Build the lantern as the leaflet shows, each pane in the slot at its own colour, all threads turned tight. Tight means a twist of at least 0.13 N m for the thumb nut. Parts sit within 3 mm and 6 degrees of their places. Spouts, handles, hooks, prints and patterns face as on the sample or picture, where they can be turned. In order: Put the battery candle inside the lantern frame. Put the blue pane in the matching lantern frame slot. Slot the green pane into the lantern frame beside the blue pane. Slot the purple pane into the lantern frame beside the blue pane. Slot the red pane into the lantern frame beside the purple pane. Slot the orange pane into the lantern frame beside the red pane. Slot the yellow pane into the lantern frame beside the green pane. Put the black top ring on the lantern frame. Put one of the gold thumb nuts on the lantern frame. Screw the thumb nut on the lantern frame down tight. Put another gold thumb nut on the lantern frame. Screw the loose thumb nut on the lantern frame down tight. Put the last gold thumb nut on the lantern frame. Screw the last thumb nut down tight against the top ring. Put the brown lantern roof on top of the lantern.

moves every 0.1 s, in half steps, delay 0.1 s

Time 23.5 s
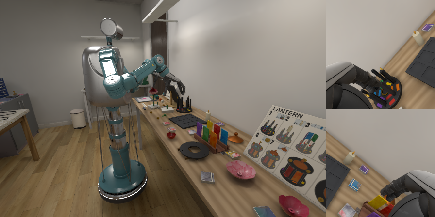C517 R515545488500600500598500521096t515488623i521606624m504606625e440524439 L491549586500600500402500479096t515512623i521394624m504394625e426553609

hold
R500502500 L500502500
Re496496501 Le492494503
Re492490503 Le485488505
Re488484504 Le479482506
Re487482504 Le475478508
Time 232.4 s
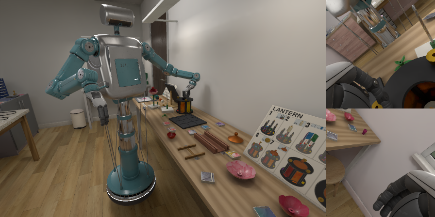C517 R429558414500600500558500418030t515525624i521569625m504570626e351529463 L551582595500600499584500554000t513459621i521454620m507455563e510516626

Lt506485494i502511495
Lt506488496i501509497
Lt506487495i501510495
L502500498500500500500t504507503i498493504m499501511
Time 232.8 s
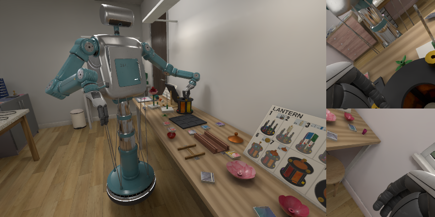C517 R429558414500600500558500418030t515525624i521569625m504570626e351529463 L551582595500600499584500554000t511459621i518454621m507455563e510516626

L502500498t505506503i498492504m499501508
Lt505510503i498482504
Lt503513501i497474502m500500504
Lt501513500i498470501m500500502
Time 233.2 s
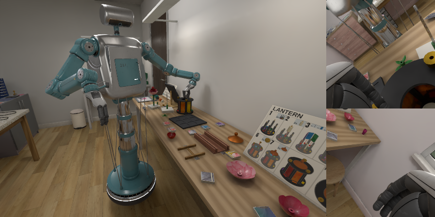C517 R429558414500600500558500418030t515525624i521569625m504570626e351529463 L551582595500600499584500554000t514466624i517450624m506456571e510516626

Li498473500m500500502
Lt500504500i499488500m500500501
Li500503500
Li500509501
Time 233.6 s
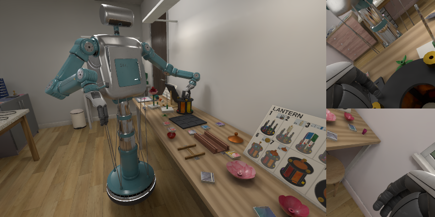C517 R429558414500600500558500418030t515525624i521569625m504570626e351529463 L551582594500600499584500554026t515478624i515418625m506457574e510516626

hold
Li500504500
hold
hold
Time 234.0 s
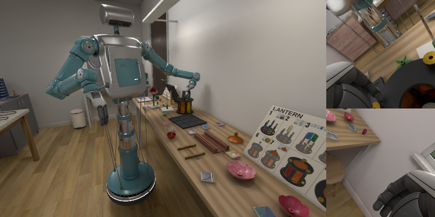C517 R429558414500600500558500418030t515525624i521569625m504570626e351529463 L551582594500600499584500554022t515479624i515426625m506457574e510516626

L500474502
L500444502
L495410509500496500500e499454553
L486394516500488500500e496434572
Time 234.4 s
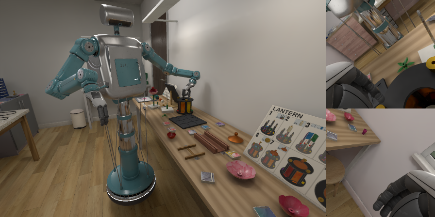C517 R429558414500600500558500418030t515525624i521569625m504570626e351529463 L551576595501600499584500554022t515479624i515427625m506457574e510515629

L475404531500480502500e481428582
L466424540498474502500e466436578
L463438545498472502500e451454571
L459454549498468502500e435480561
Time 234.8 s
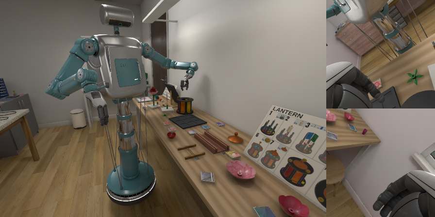C517 R429558414500600500558500418030t515525624i521569625m504570626e351529463 L547559599501600500578500562022t515479624i515427625m506457574e506501645

L454472556500464502500e419510552
L452480565500460502500e406530542
L444488578500452500500e388540535
L433494588500446500500
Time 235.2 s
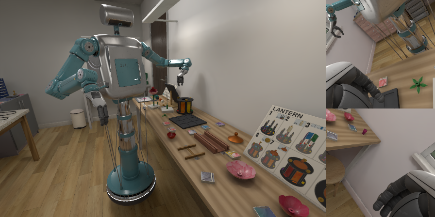C517 R429558414500600500558500418030t515525624i521569625m504570626e351529463 L537549612500600499558501581022t515479624i515427625m506457574e490501656

L426498593502442502500
L428500593502440502500
L430500593500440502500
L428502593500442502500e386518484
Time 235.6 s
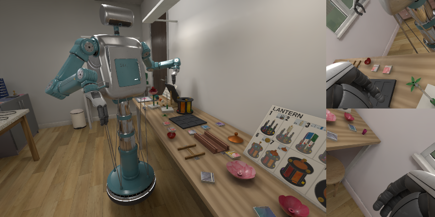C517 R429558414500600500558500418030t515525624i521569625m504570626e351529463 L525549628500600499526501597022t515479624i515427625m506457574e462509660

L428508593500442502500
L430520591502442502500
L433542586502446500500
L438566579502450500500
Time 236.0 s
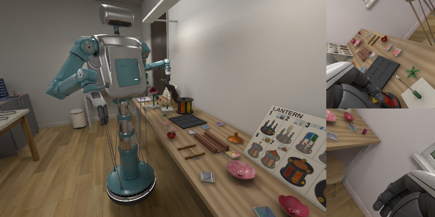C517 R429558414500600500558500418030t515525624i521569625m504570626e351529463 L508550650500600499477501597022t515479624i515427625m506457574e440511656

L453594560500462500500
L470612539500474500500
L485624519
L495628507502496502500
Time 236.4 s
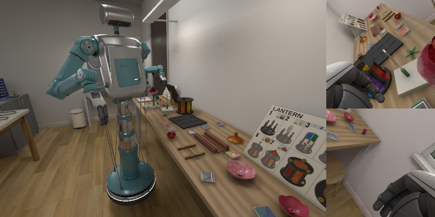C517 R429558414500600500558500418030t515525624i521569625m504570626e351529463 L497568663500600499450501587022t515479624i515427625m506457574e430517648

L500626502
L502618500
L502592498
L500564498
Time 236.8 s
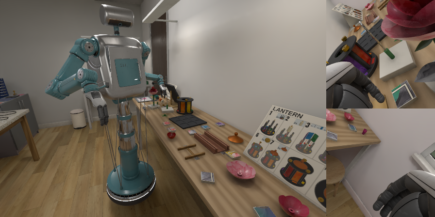C517 R429558414500600500558500418030t515525624i521569625m504570626e351529463 L497595664500600499449501586022t515479624i515427625m506457574e438525644

L500532500
hold
hold
hold
